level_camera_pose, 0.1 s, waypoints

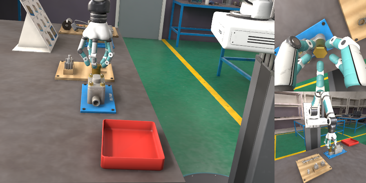R -121 330 1157, 0 100 0, 97 0 24, 45, tips 0 -31 147, 29 -10 147, 18 25 147, -18 24 146, -29 -9 147. Camera 441, 3 35 94, 100 -9 0
R470583539500600500597500524045t500500500i500500500m500500500r500500500l500500500

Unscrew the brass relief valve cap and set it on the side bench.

R470585539500600500597500524045t500500501r500501501l499500500
